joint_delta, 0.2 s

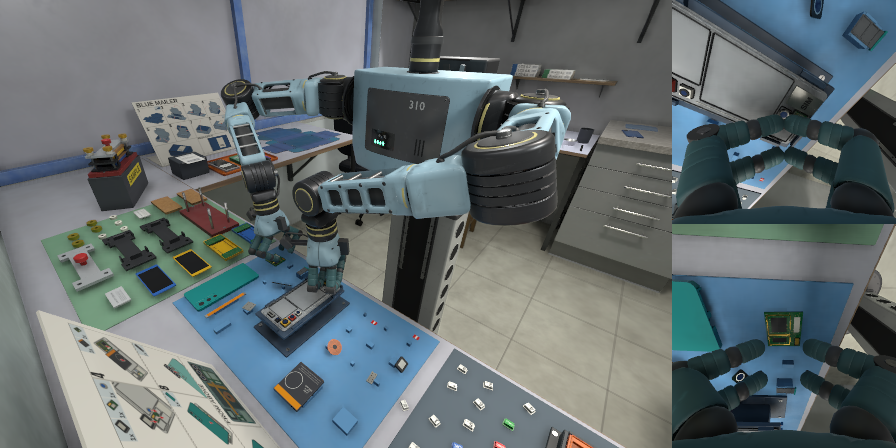R joints 87 64 -116 127 -103 58 61, 348 -181 16, -1 21 -98, -100 -5 0, 32, tips 19 -24 109, 19 24 109, -19 24 109, -19 -24 109. L joints 91 15 -110 104 -91 76 -62, 365 13 50, -5 9 -99, -87 -49 0, 0, tips 19 7 109, 19 -8 109, -19 -7 109, -19 8 109. Torso joints 709. Base. Camera 725 354 506, -64 -57 -52, -67 74 0

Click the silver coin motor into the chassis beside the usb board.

R500500500499501500499501t500499500i500500500m500500500r500500500 L488495490491488490499500t500499499i500502498m500502499r500498499 B500500500
